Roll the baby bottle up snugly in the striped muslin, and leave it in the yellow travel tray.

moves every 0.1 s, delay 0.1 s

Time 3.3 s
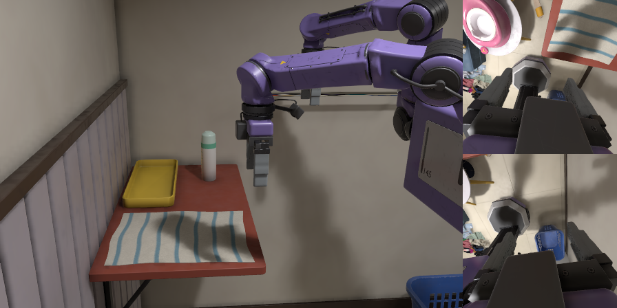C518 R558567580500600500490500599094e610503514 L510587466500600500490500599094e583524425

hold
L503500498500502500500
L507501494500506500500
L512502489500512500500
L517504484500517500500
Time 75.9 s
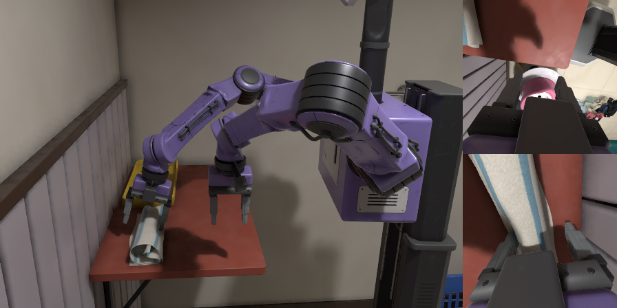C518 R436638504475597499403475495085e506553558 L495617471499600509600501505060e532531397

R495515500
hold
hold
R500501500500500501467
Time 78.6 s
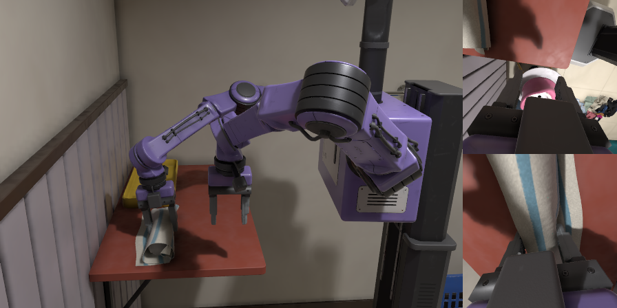C518 R451642505514599500401514494056e505562556 L495617471499600509600501505060e532531397

L483501503
L472502506
R499499501 L466503509e480506515
R499490501500501501500 L462504512
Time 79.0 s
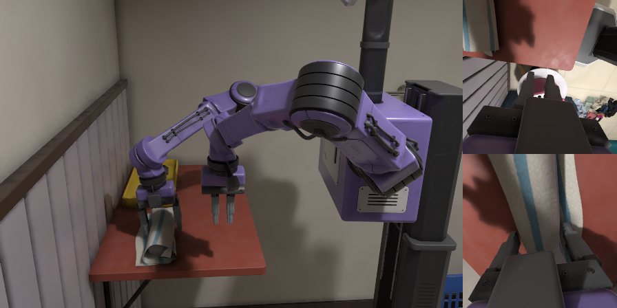C518 R451642505514599500401514494078e505562556 L488617473499600509600500505022e527531401

R498479501499501502500 L462505514
R498469502498500504500 L463507515500500500500
R498465504497500505500 L464509517
R501474508496500506500e504477525 L466510519
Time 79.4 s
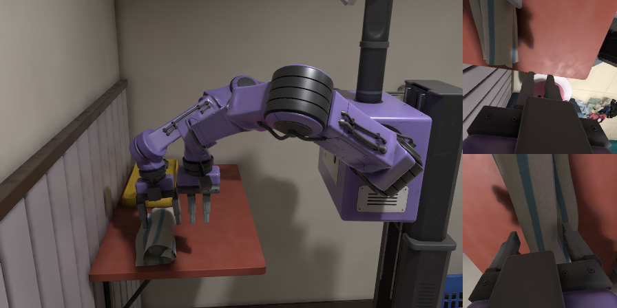C518 R450634505510599499401510495078e506554560 L474619477500600509600500505022e518534410

R506486511496501506500e505481530 L469511520
R512496513496500505500 L475510518
R515499513497500504460 L482510515
R516500512498500503460 L486510513
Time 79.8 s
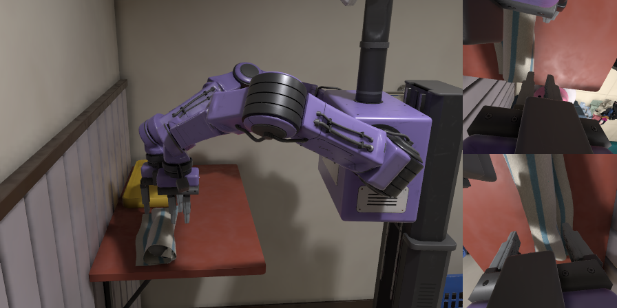C518 R453629509503600493400503495078e508547571 L464624484500600508600499505022e512538419

R516501510499500502460 L489511512
R510501506499500501477 L490511512
L492510510500499500500
L495507507
